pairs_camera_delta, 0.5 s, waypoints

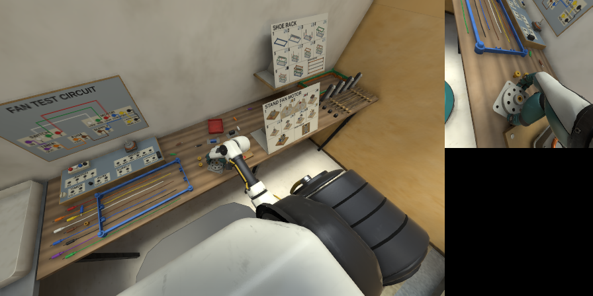R -29 86 806, 0 57 82, -95 -24 17, 65, tips 15 7 125, 24 87 125, 6 87 125, -10 42 56, -22 42 51. Base. Head -29 55. Camera 1553, 0 -57 -82

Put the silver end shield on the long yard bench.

position x=-14 y=+27 z=+12 rotation rx=+0.0 ry=-3.7 rz=-5.3 grip=-15 thumb thumb_x=+1 thumb_y=+21 thumb_z=-2 index index_x=-1 index_y=-12 index_z=-1 middle middle_x=+0 middle_y=-12 middle_z=-2 ring ring_x=+0 ring_y=+0 ring_z=+0 little little_x=+1 little_y=-1 little_z=+1 | base forward=+0 left=+0 turn_left=+0.0
